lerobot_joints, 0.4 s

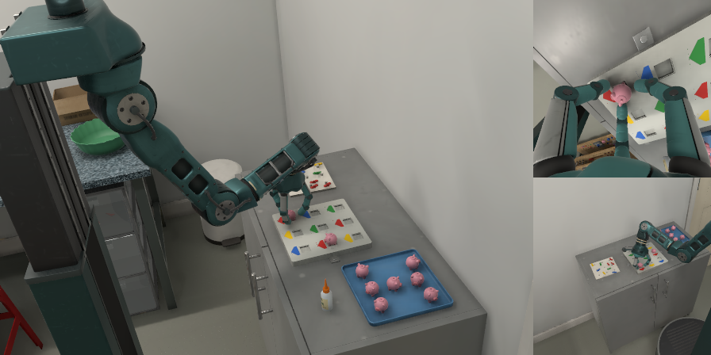R joints -26 20 85 42 -108 93, 407 240 37, 0 0 -100, 58 -81 0, 42, tips 0 -30 153, 25 15 153, -25 15 153. Torso joints 706. Base. Camera 251 -992 943, 7 84 -53, 98 -15 -11
{"j1.pos": -26.4, "j2.pos": 20.0, "j3.pos": 85.4, "j4.pos": 41.8, "j5.pos": -107.8, "j6.pos": 93.1, "grip.pos": 29, "thumb_x.pos": 0.0, "thumb_y.pos": -29.5, "thumb_z.pos": 152.5, "index_x.pos": 25.5, "index_y.pos": 14.7, "index_z.pos": 152.8, "middle_x.pos": -25.4, "middle_y.pos": 14.7, "middle_z.pos": 152.8, "t1.pos": 706.1, "forward.pos": 0.0, "left.pos": 0.0, "turn_left.pos": 0.0}

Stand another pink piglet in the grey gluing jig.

{"j1.pos": -25.9, "j2.pos": 20.2, "j3.pos": 89.5, "j4.pos": 42.7, "j5.pos": -110.0, "j6.pos": 97.3, "grip.pos": 31, "thumb_x.pos": 0.0, "thumb_y.pos": -31.6, "thumb_z.pos": 152.5, "index_x.pos": 26.8, "index_y.pos": 15.2, "index_z.pos": 152.8, "middle_x.pos": -27.5, "middle_y.pos": 15.7, "middle_z.pos": 152.8, "t1.pos": 706.2, "forward.pos": 0.0, "left.pos": 0.0, "turn_left.pos": 0.0}
